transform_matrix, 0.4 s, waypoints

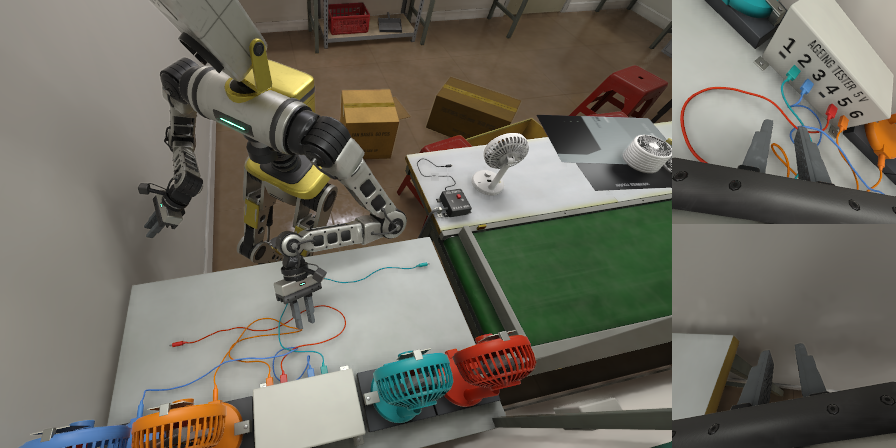R 359 -221 86, 67 -41 -62, -52 -85 0, 27. L 341 339 84, 53 53 -66, 84 -40 35, 27. Base. Camera 504 507 885, -48 -27 -83, -51 86 2
right matrix: 0.525 -0.522 0.673 0.359 -0.322 -0.853 -0.411 -0.221 0.788 -0.001 -0.616 0.086; gripper: 0.027
left matrix: 0.076 0.845 0.530 0.341 0.744 -0.402 0.533 0.339 0.663 0.354 -0.659 0.084; gripper: 0.027
base: 0.000 0.000 0.000

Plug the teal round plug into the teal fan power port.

left matrix: -0.095 0.974 0.208 0.213 0.710 -0.080 0.700 0.415 0.698 0.214 -0.683 0.075
